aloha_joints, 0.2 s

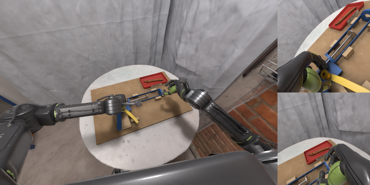R joints 0 49 -15 128 20 -53 96, 468 -221 148, 42 62 -67, 83 -56 -1, 18, tips 17 24 106, 17 70 108, 6 44 74, -10 40 66, -22 39 59. L joints 63 27 -93 114 25 -82 87, 431 29 63, 0 -1 -100, -100 9 0, 32, tips 15 -23 124, 24 -70 126, 6 -71 125, -10 -40 66, -21 -39 60. Torso joints 423. Base. Head -9 52. Camera 96 -13 625, 61 -10 -79, -16 -99 0
[1.096, 0.476, -1.619, 1.982, 0.428, -1.431, 1.521, 0.34, 0.015, -0.023, 0.124, 0.024, -0.070, 0.126, 0.006, -0.071, 0.125, -0.010, -0.040, 0.066, -0.021, -0.039, 0.060, -0.008, 0.855, -0.256, 2.234, 0.347, -0.933, 1.667, 0.19, 0.017, 0.024, 0.106, 0.017, 0.070, 0.108, 0.006, 0.044, 0.074, -0.010, 0.040, 0.066, -0.022, 0.039, 0.059, 0.423, 0.000, 0.000, 0.000, -0.158, 0.908]

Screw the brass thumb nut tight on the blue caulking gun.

[1.060, 0.382, -1.583, 1.936, 0.413, -1.653, 1.722, 0.34, 0.015, -0.023, 0.124, 0.024, -0.071, 0.126, 0.006, -0.071, 0.125, -0.010, -0.040, 0.066, -0.021, -0.039, 0.059, -0.008, 0.855, -0.256, 2.235, 0.347, -0.934, 1.667, 0.19, 0.017, 0.024, 0.106, 0.016, 0.070, 0.108, 0.006, 0.044, 0.073, -0.010, 0.040, 0.066, -0.021, 0.039, 0.059, 0.423, 0.000, 0.000, 0.000, -0.160, 0.907]
